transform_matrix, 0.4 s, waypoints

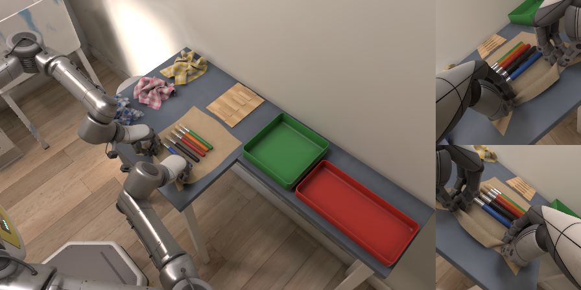R 557 -136 14, 4 8 -100, 98 18 5, 0, tips 18 47 132, 24 61 134, 6 61 133, -11 58 131. L 556 -1 14, 3 -9 -100, -98 18 -5, 0, tips 18 -47 131, 25 -62 134, 6 -60 133, -11 -58 131. Base. Camera 336 -660 968, 35 44 -83, 72 -69 -7
right matrix: -0.182 0.983 0.039 0.557 0.980 0.178 0.084 -0.136 0.075 0.053 -0.996 0.014; gripper: 0.000; thumb: 0.018 0.047 0.132; index: 0.024 0.061 0.134; middle: 0.006 0.061 0.133; ring: -0.011 0.058 0.131
left matrix: -0.179 -0.983 0.032 0.556 -0.980 0.176 -0.088 -0.001 0.081 -0.048 -0.996 0.014; gripper: 0.000; thumb: 0.018 -0.047 0.131; index: 0.025 -0.062 0.134; middle: 0.006 -0.060 0.133; ring: -0.011 -0.058 0.131
base: 0.000 0.000 0.000

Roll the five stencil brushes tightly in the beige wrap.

right matrix: -0.179 0.983 0.030 0.557 0.981 0.176 0.084 -0.138 0.078 0.044 -0.996 0.011; thumb: 0.019 0.063 0.125; index: 0.023 0.050 0.130; middle: 0.006 0.057 0.132
left matrix: -0.178 -0.984 0.026 0.555 -0.981 0.175 -0.088 0.000 0.082 -0.041 -0.996 0.012; thumb: 0.019 -0.062 0.124; index: 0.023 -0.051 0.130; middle: 0.006 -0.056 0.132; ring: -0.011 -0.059 0.131
